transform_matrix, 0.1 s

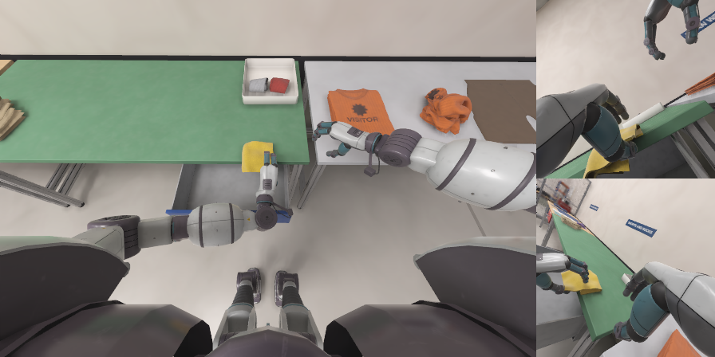R 546 -214 946, 31 30 -90, 64 64 43, 60, tips 21 18 153, 30 98 154, 6 99 155. L 529 -10 833, 84 -1 -53, -53 0 -84, 51, tips 21 -22 153, 30 -93 154, 6 -94 155. Base. Head 0 63. Camera 110 0 1514, 45 0 -89, 0 -100 0
right matrix: -0.705 0.640 0.305 0.546 0.709 0.639 0.299 -0.214 -0.004 0.427 -0.904 0.946; gripper: 0.060; thumb: 0.021 0.018 0.153; index: 0.030 0.098 0.154; middle: 0.006 0.099 0.155
left matrix: -0.009 -0.535 0.845 0.529 -1.000 0.001 -0.010 -0.010 0.005 -0.845 -0.535 0.833; gripper: 0.051; thumb: 0.021 -0.022 0.153; index: 0.030 -0.093 0.154; middle: 0.006 -0.094 0.155
base: 0.000 0.000 0.000
head: 0.001 1.099

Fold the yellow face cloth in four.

right thumb: 0.021 0.019 0.153; middle: 0.006 0.098 0.155
left matrix: -0.009 -0.535 0.845 0.529 -1.000 0.001 -0.010 -0.010 0.005 -0.845 -0.535 0.832; gripper: 0.045; thumb: 0.022 -0.028 0.152; index: 0.030 -0.090 0.154; middle: 0.006 -0.092 0.155
